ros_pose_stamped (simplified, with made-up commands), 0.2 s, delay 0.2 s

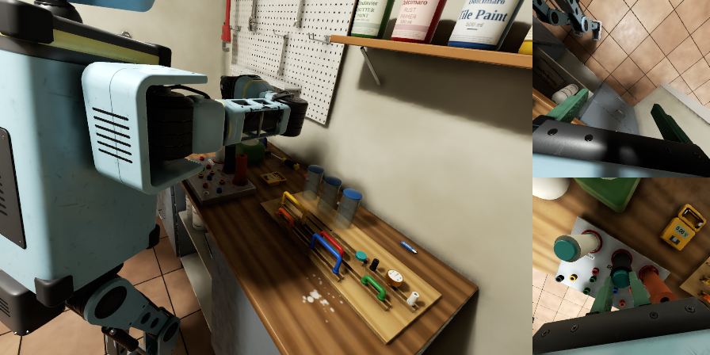R 495 -93 158, 1 1 -100, 20 -98 0, 28. L 254 447 199, 0 -1 -100, 0 100 -1, 110. Base. Camera -287 -562 538, 81 31 -50, 42 -90 12
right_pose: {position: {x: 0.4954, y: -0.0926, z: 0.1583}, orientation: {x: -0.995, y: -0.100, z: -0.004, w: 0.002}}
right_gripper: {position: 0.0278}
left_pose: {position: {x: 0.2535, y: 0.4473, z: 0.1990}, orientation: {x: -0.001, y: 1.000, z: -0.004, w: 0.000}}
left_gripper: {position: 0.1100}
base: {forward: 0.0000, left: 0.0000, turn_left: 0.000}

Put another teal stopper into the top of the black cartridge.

right_pose: {position: {x: 0.4952, y: -0.0936, z: 0.1572}, orientation: {x: -0.995, y: -0.100, z: -0.002, w: 0.001}}
right_gripper: {position: 0.0478}
left_pose: {position: {x: 0.2532, y: 0.4473, z: 0.1989}, orientation: {x: -0.001, y: 1.000, z: -0.004, w: 0.000}}
base: {forward: -0.0002, left: -0.0001, turn_left: 0.000}
